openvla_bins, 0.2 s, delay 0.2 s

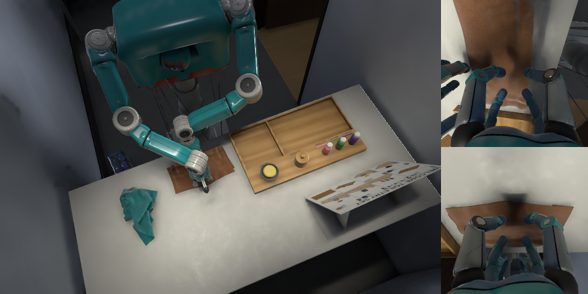R -84 123 1376, 1 32 95, -91 -39 14, 41, tips 0 -27 123, 28 0 123, 0 27 123, -27 0 123. L -116 39 1419, 13 54 83, -90 -29 33, 42, tips 0 28 123, 28 0 123, 0 -28 123, -27 0 123. Base. Camera 1355, -6 -44 -90

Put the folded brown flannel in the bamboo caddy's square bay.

129 135 140 128 128 128 84 128 128 128 128 128 128 128 128 128 128 128 128 127 134 140 126 128 128 85 128 128 128 128 128 128 128 128 128 128 128 128 128 128 128
